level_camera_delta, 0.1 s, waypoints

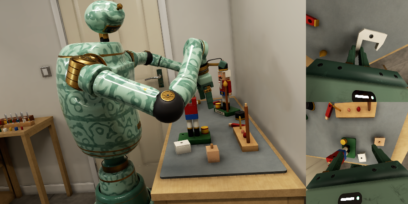R 177 236 889, 13 97 20, 10 19 -98, 86. L 203 385 1498, -2 100 -3, -84 -3 -54, 11. Base. Camera 1255, -4 23 97, 99 15 0

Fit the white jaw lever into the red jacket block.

R509477539520465469502 L514464415491525504489 B500500500
